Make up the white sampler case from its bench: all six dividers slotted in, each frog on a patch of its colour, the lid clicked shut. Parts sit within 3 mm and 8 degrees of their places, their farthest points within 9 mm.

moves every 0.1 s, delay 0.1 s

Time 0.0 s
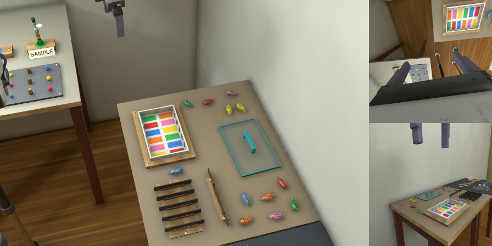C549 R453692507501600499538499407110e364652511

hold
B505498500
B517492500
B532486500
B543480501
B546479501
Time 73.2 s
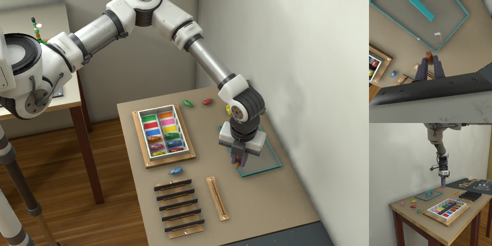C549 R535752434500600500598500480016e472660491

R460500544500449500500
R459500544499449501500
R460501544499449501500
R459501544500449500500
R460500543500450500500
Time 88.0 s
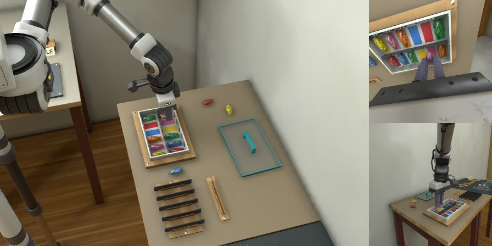C549 R490757477511599502475501597016e413655514

hold
R500504500
R500509501
R500514501
R500516500
R500514500
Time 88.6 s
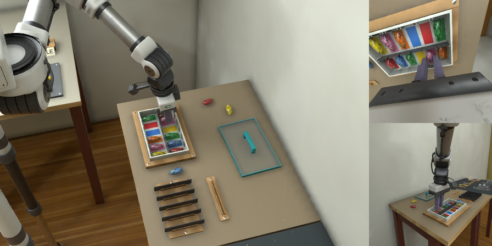C549 R490761477510599502475501597016e414658514

R500508501
R499503503
R499501504
R499501505
R499501505
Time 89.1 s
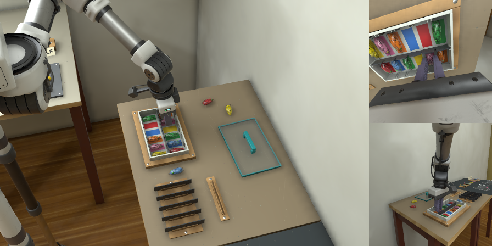C549 R490764478511599502475501597016e414659514

hold
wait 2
R500500499
R500501498
R501501498
R501501498500500500504
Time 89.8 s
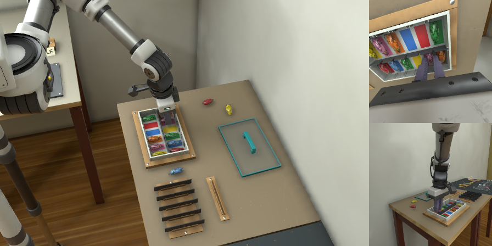C549 R489764479511599502475501597016e414659514

hold
R500500499
R500493499
R500485500
R502474501500499500500
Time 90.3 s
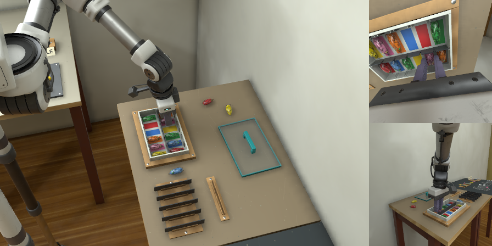C549 R490762478511599502475501597020e413658514

R505469503500498500500
R518477511499494501500
R532489521498490503510
R547499530498485504500
R555502535498482505500
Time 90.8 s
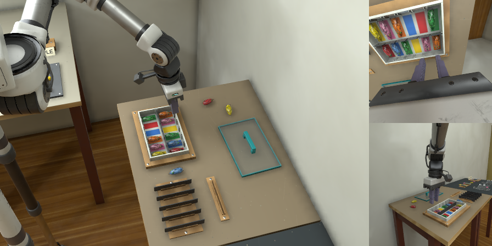C549 R498752484508600501465502594030e420655513

R555507535498482504500
R549511532499484504500
R534512523500489503500
R520508513500494501500
R508505506
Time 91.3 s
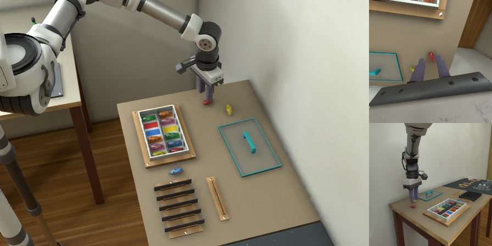C549 R521756499500600499442501582030e438663511

hold
hold
hold
hold
R500506501500499500500
R500513501500498500500
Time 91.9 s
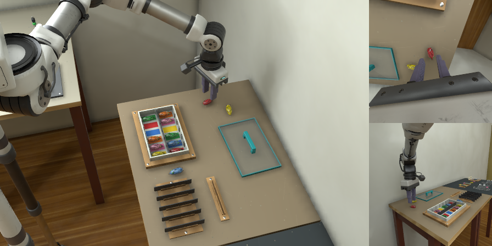C549 R522757500501600499441501581030e438664511

R500517501
R500516500
R500513500
R500509500
R501505500
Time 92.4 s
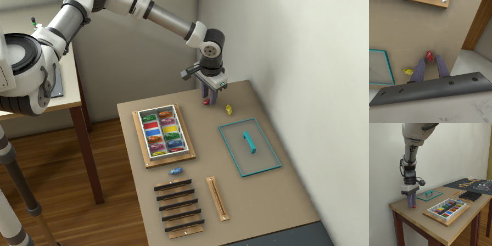C549 R522765500501600499440501580030e440668511

hold
R500500500
R499499500500500500484
hold
R500500500
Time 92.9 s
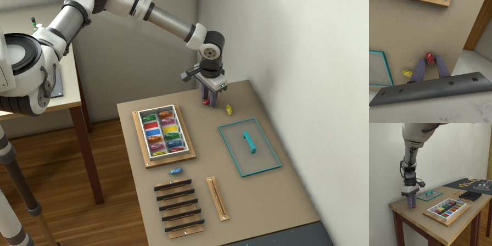C549 R522765500501600499440501580030e440668511

hold
hold
hold
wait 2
R500492500
R500483500
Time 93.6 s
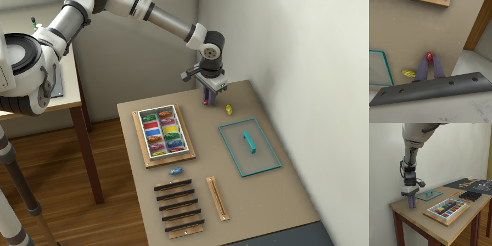C549 R522765500501600499440501580016e440668511

R499471499
R495466497500501500500
R483474490500504500500
R468487482500507501500
R453498473500511501500
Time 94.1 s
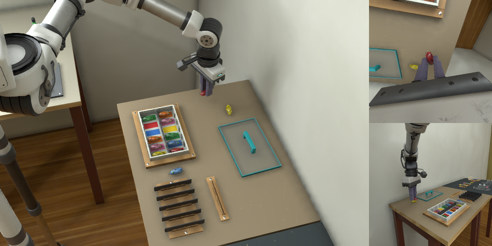C549 R516752497501600500444501583016e433659512

R444500468500514500500
R438502465500515500500
R438503464500515500500
R441508466499514501500
R448512470499512501500
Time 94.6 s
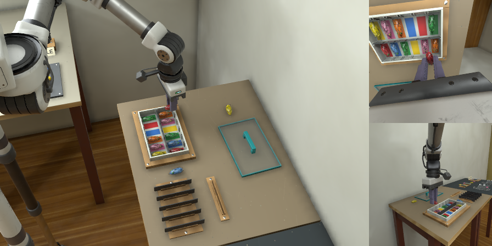C549 R487753479501600500466500594016e413651513

R464512479499508501500
R480508488500505500500
R492504495
hold
hold
